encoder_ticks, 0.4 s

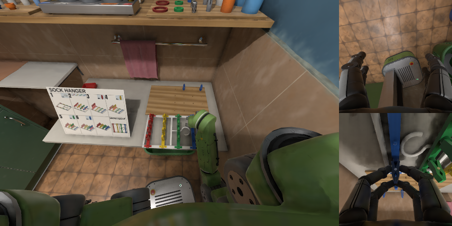R joints -1 -22 26 132 122 133 51, 426 -231 876, 49 -15 -86, 24 97 -3, 13, tips 19 -14 147, 18 15 146, -18 5 144, -18 -7 144. L joints 90 -41 43 96 42 -122 107, 83 440 684, 0 0 -100, 91 -42 0, 126, tips 18 74 147, 18 -74 147, -18 -74 147, -18 74 147. Torso joints 635. Base. Head -12 54. Camera 102 -14 1472, 57 -12 -81, -20 -98 0
2037,1792,2340,3552,3431,3563,2625,13,19,-14,147,18,15,146,-18,5,144,-18,-7,144,3068,1587,2541,3135,2528,662,3270,126,18,74,147,18,-74,147,-18,-74,147,-18,74,147,635,0,0,2048,1917,2667

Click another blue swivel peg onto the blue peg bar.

2036,1790,2356,3550,3416,3583,2610,19,19,-17,147,18,18,147,-18,8,144,-18,-9,144,3068,1587,2540,3135,2528,663,3270,126,18,74,147,18,-74,147,-18,-74,147,-18,74,147,635,0,0,2048,1917,2667
